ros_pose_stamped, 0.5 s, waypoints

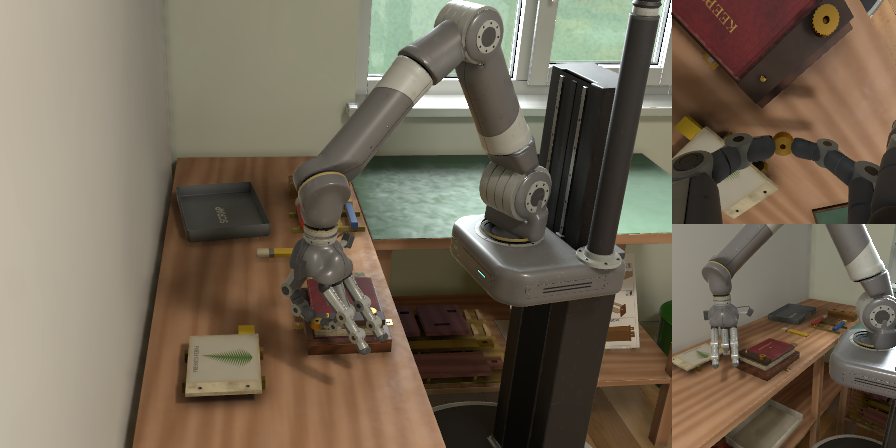R 535 159 98, 0 0 -100, -58 81 0, 16, tips 0 -21 158, 30 122 160, 0 18 160, -30 126 155. Base. Camera 918 1412 913, -28 -86 -42, -95 30 3
pose: {position: {x: 0.5353, y: 0.1588, z: 0.0979}, orientation: {x: 0.304, y: -0.953, z: 0.000, w: 0.001}}
gripper: {position: 0.0159}
thumb: {thumb_x: 0.0000, thumb_y: -0.0214, thumb_z: 0.1576}
index: {index_x: 0.0303, index_y: 0.1216, index_z: 0.1598}
middle: {middle_x: 0.0000, middle_y: 0.0178, middle_z: 0.1598}
ring: {ring_x: -0.0303, ring_y: 0.1259, ring_z: 0.1551}
base: {forward: 0.0000, left: 0.0000, turn_left: 0.000}

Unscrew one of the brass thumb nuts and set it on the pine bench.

pose: {position: {x: 0.5659, y: 0.2111, z: 0.0479}, orientation: {x: 0.075, y: -0.997, z: -0.001, w: 0.000}}
gripper: {position: 0.0012}
thumb: {thumb_x: 0.0000, thumb_y: -0.0042, thumb_z: 0.1477}
index: {index_x: 0.0303, index_y: 0.1220, index_z: 0.1593}
middle: {middle_x: 0.0000, middle_y: -0.0102, middle_z: 0.1414}
ring: {ring_x: -0.0303, ring_y: 0.1260, ring_z: 0.1550}
